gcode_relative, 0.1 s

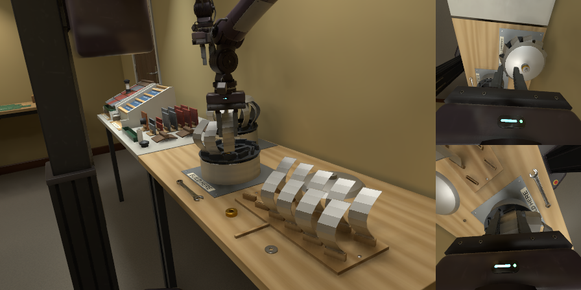R 331 -74 939, -1 1 -100, -87 49 1, 34. L 496 358 1132, 0 0 -100, 100 0 0, 22. Base. Camera -114 -897 1183, 42 86 -29, 88 -46 -8

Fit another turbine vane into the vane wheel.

T1 G91 G1 X-0.3 Y0.4 Z-2.1 A0.0 B-0.2 C0.2 S21.8
